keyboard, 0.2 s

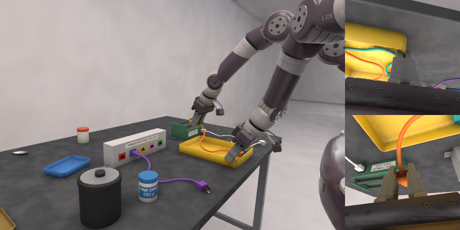R 113 216 943, -26 87 41, -72 11 -68, 21. L 210 283 714, -42 85 31, -61 0 -80, 2. Base. Camera 321, 1 19 98, 100 -3 0

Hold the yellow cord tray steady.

R> d10 f22 s11 k2 e3 l4 x21 L> x2
